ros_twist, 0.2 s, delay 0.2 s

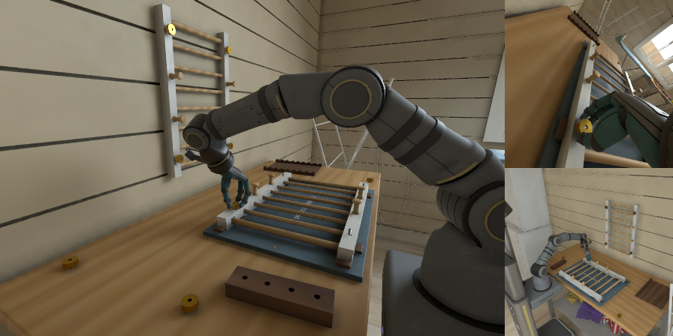R 540 -48 58, 2 7 -100, -41 -91 -7, 17, tips 9 23 104, 21 51 104, 4 54 105. Base. Camera 216 474 309, 45 -86 -24, -89 -46 0

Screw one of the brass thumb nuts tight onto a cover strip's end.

twist: {linear: {x: 0.001, y: -0.003, z: 0.000}, angular: {x: -0.01, y: -0.01, z: -0.15}}
gripper: {position: 0.002}
thumb: {thumb_x: 0.000, thumb_y: 0.000, thumb_z: 0.000}
index: {index_x: 0.000, index_y: 0.000, index_z: 0.000}
middle: {middle_x: 0.000, middle_y: 0.000, middle_z: 0.000}
cmd_vel: {linear: {x: 0.000, y: 0.000}, angular: {z: 0.00}}
